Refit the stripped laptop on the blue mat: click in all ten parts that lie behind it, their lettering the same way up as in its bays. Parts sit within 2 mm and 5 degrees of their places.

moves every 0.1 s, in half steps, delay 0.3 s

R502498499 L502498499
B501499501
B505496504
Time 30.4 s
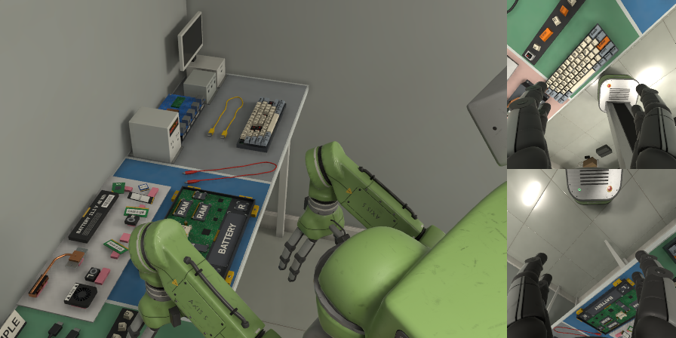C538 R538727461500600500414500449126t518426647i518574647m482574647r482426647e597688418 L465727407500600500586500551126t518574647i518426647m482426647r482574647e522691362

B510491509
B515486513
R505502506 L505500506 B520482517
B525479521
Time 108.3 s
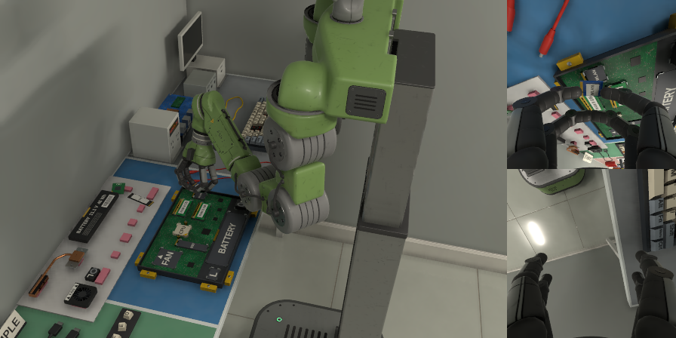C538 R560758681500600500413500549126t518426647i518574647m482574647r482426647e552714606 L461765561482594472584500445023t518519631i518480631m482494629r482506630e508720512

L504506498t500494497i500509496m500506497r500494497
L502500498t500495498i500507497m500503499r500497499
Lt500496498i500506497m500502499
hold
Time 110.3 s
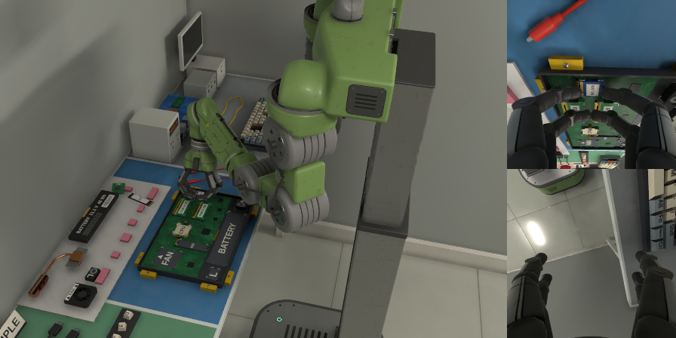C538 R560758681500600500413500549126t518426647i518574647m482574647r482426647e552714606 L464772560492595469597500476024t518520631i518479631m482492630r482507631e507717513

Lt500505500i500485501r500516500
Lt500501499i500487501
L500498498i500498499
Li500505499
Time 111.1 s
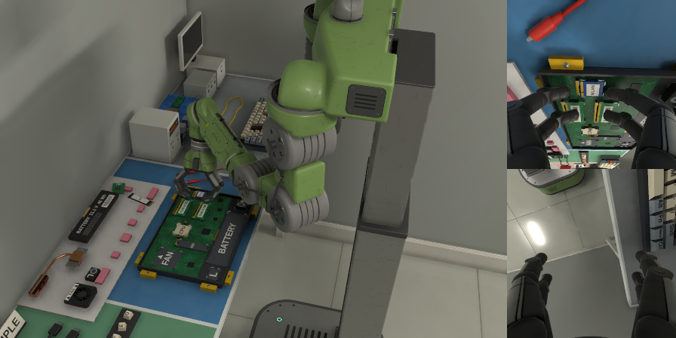C538 R560758681500600500413500549126t518426647i518574647m482574647r482426647e552714606 L464772560492595468597500476045t518527630i518465631m482475630r482526631e507717513

hold
hold
hold
L502494498
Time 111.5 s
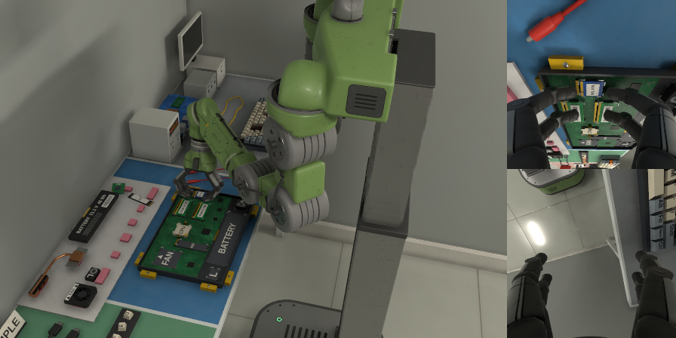C538 R560758681500600500413500549126t518426647i518574647m482574647r482426647e552714606 L464772560492595468597500476037t518526630i518474630m482474630r482526631e507717513

L500490498
L496490498502502502500
L492492499501502506500
L484492502501500508500
L475494505503500510500
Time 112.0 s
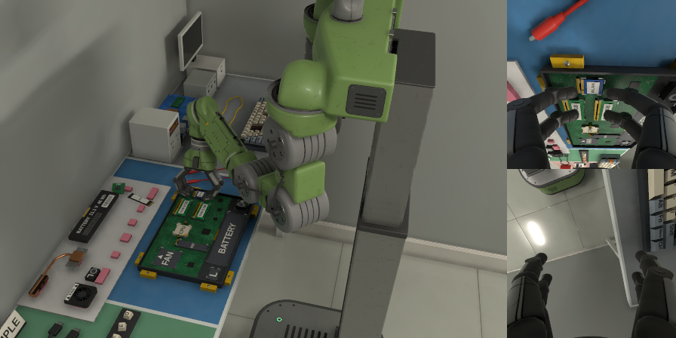C538 R560758681500600500413500549126t518426647i518574647m482574647r482426647e552714606 L464771560492595469597500475036t518526630i518474630m482474630r482526631e507716513

L477498503503500510500
L486504500503500506500
L494514499502500504500
L498524498
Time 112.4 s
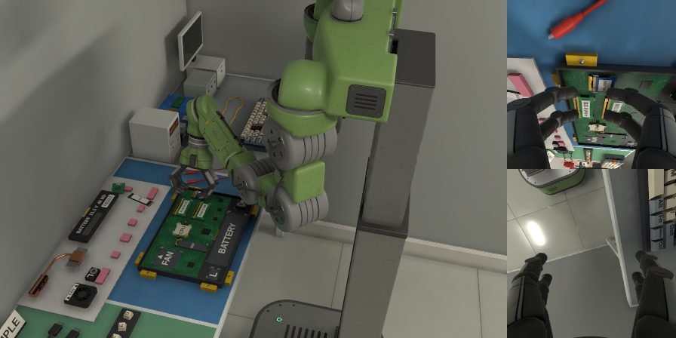C538 R560758681500600500413500549126t518426647i518574647m482574647r482426647e552714606 L459770561486594470597507475036t518526630i518474630m482474630r482526631e506717513

L502534498
L500546496t500500503
L500544498
L500536498
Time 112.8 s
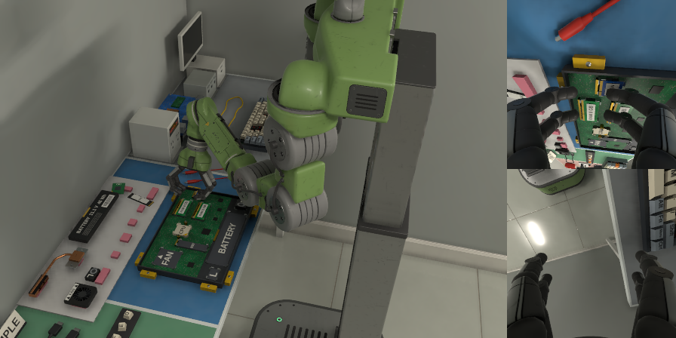C538 R560758680500600500413500549126t518426647i518574647m482574647r482426647e552714606 L458772562483594471596509475036t518526627i518474630m482474630r482526631e506719513

L498516500t500503510
L496496500t501504511
L498486500t501505510
L500486498t501505508
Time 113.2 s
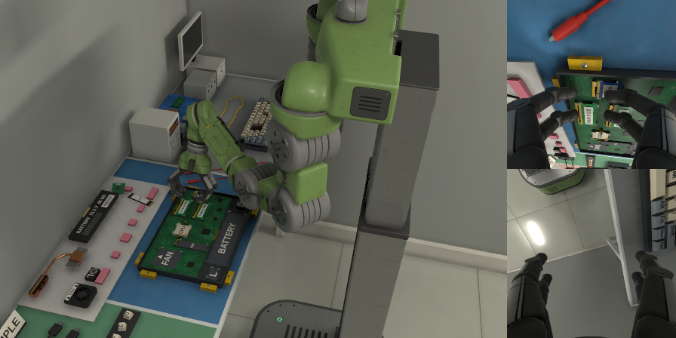C538 R561758680500600500413500549126t518426647i518574647m482574647r482426647e552714606 L458773561485595473596508473033t518523623i518474630m482474630r482526631e506720513

L502490496
hold
Lt500501501
L502500496t500500499
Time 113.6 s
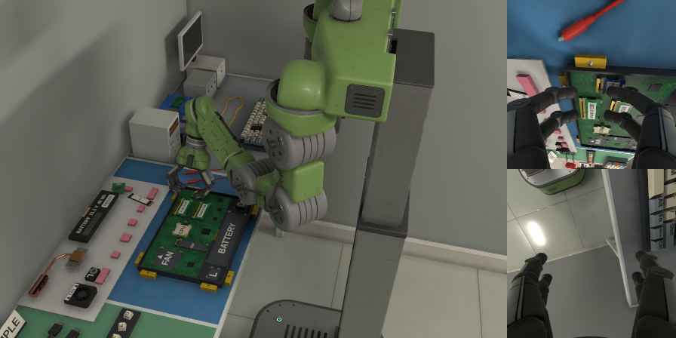C538 R560758681500600499413501549126t518426647i518574647m482574647r482426647e552714607 L457770562484594471596509475038t519528634i518474630m482474630r482526631e506718513

L498498498500498500500t499495497i500503500m500503500r500497500
L484484498500482498500t499493496i500505500m500505500r500495500
L468472496500462498500t499498496i500501500m500501500r500499500
L454478497500448498500t500497497i500503499m500503499r500497499
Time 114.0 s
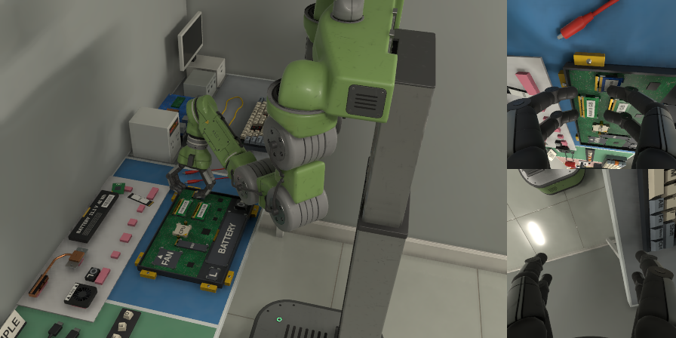C538 R560758681500600500413500549126t518426647i518574647m482574647r482426647e552714606 L458770561484594471596509475038t519528635i518474630m482474630r482526631e506718513

L448492496502440496500t500500499i500502500m500501500r500498500
L444496496502434496500t500500499i500502500
L444498494502434496500t500498499i500505499m500505499r500495499e433462525
L444498494502436496500t500499500i500501500m500501500r500499500e434466517
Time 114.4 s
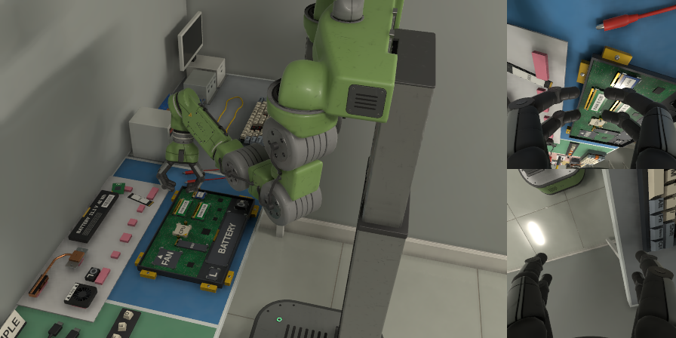C538 R560758681500600500413500549126t518426647i518574647m482574647r482426647e552714606 L450766561495594467600507506029t518523630i518477630m482478630r482523630e499710518

Re500500502 L446500494504436498500t500497500i500503499m500504499r500497499e436474511
L446500494504436498500t500500501i500498501m500498501r500502501
L449504492504438498500
L454512495504446500500
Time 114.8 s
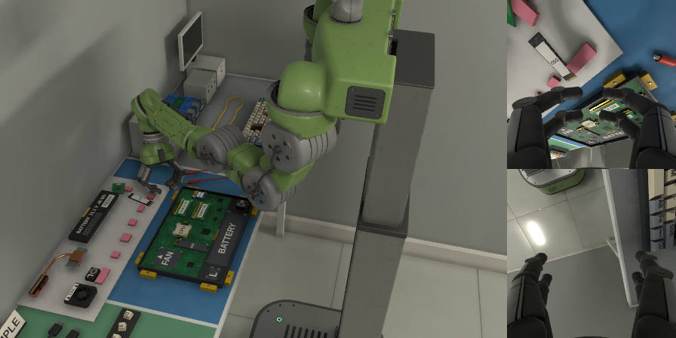C538 R560758681500600500413500549126t518426647i518574647m482574647r482426647e552714606 L438766561515595471584503554025t518521630i518481630m482481630r482519630e485701523

L466522494504460500500r500501500
L482514496502478500500
L496504498
hold
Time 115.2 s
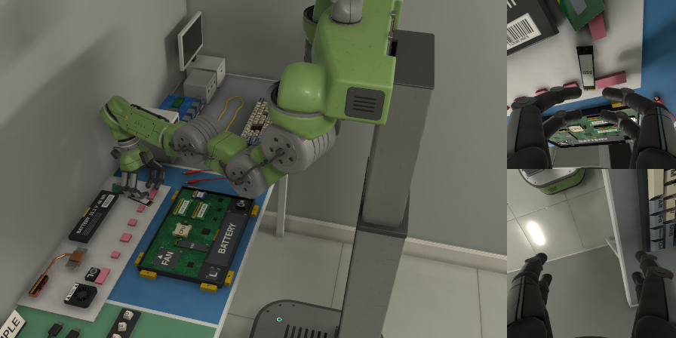C538 R560758681500600500413500549126t518426647i518574647m482574647r482426647e552714606 L427769560527595482553501585026t518521631i518479630m482479631r482521631e471695524

hold
hold
hold
Re500498502 L500512498e498514502
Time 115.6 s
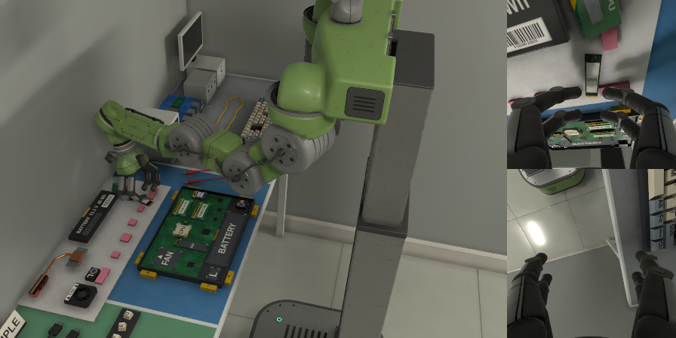C538 R560758681500600500413500549126t518426647i518574647m482574647r482426647e552714606 L426770560528595484548501588026t518521631i518479631m482479631r482521631e469695524

L502524498500502498500
L502526498
L500518498
L502512496
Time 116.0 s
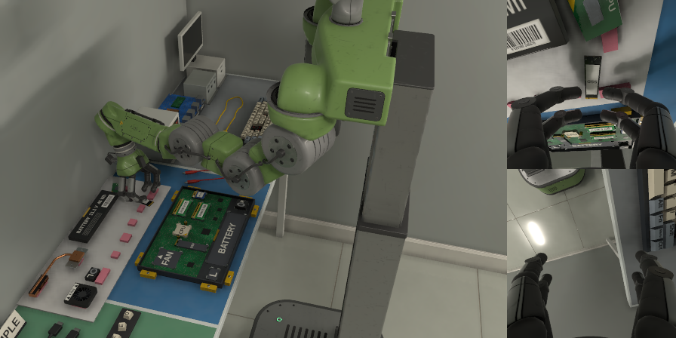C538 R560758681500600500413500549126t518426647i518574647m482574647r482426647e552714606 L426772560528595484549500587026t518521631i518479631m482479631r482521631e469696524

hold
hold
Lt500494500i500505500m500505500r500495500
L504502496
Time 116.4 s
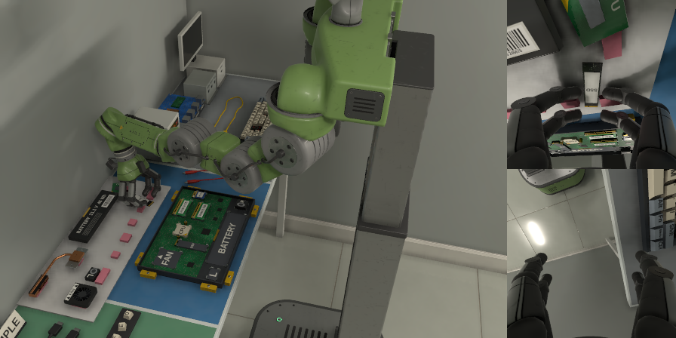C538 R560758681500600500413500549126t518426647i518574647m482574647r482426647e552714606 L426776560528595484549500587026t518521631i518479630m482479631r482521631e468698524

Lm500505500r500495500
Lt500497500i500505500m500505500r500495500
Lm500505500r500495500
Lt500503500i500500501m500505500r500495500
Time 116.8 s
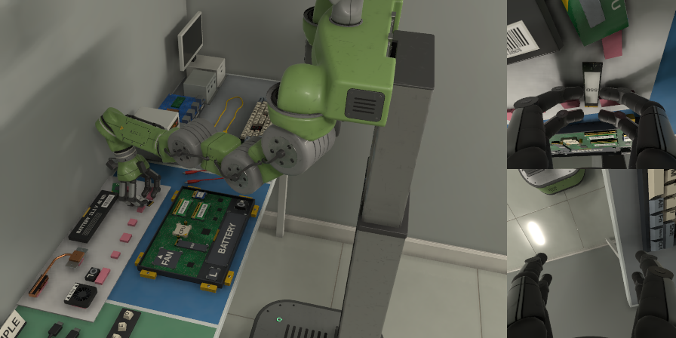C538 R560758681500600500413500549126t518426647i518574647m482574647r482426647e552714606 L426776560528595484549500587018t518516630i518482630m482483631r482517631e468698524

Lm500505500r500495500
Li500499500m500505500r500495500
Lm500505500r500495500
Lm500505500r500495500
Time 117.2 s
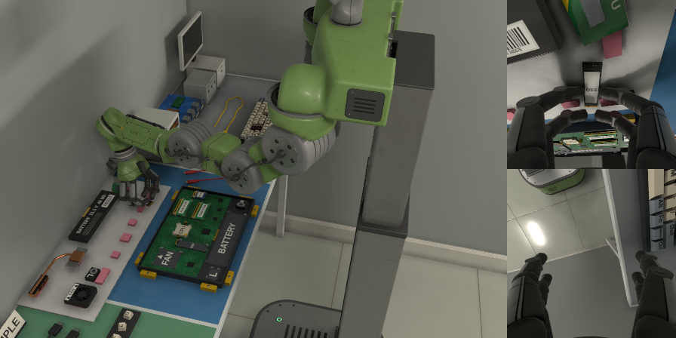C538 R560758681500600500413500549126t518426647i518574647m482574647r482426647e552714606 L426776560528595484549500587017t518517630i518484630m482488631r482512631e468698524

Lt500498500i500502500m500502499r500499499
Lt500495499i500506498m500504497r500496497
Lt500493498i500509497m500507495r500493495
Lt500494498i500509496m500507495
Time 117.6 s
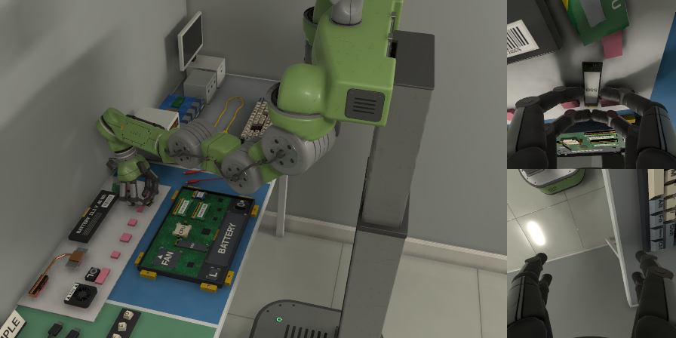C538 R560758681500600500413500549126t518426647i518574647m482574647r482426647e552714606 L426776560528595484549500587019t518518630i518483630m482493631r482507631e468698524

Lt500494498i500510496m500507496r500493496
L502498496
L502486496t500494497e504504496
L505470494500504500500t500494497i500509496m500506497r500494497e509506493
L512454487502522500500t500496498i500506498m500503499r500497499e519504492
L519448476500540500500
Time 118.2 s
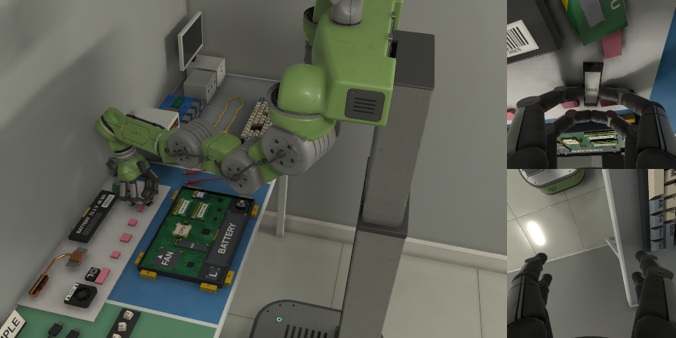C538 R560758681500600500413500549126t518426647i518574647m482574647r482426647e552714606 L426776560528595484549500587016t518516631i518484631m482494629r482506629e468698524

L526462469500554500500i500506497m500504498r500496498
L530482465500562500500t500495497i500507496m500505497r500495497
L530492463498566500500i500508496m500506497r500494497
L530498463498568498500t500494497i500509495m500507496r500493496
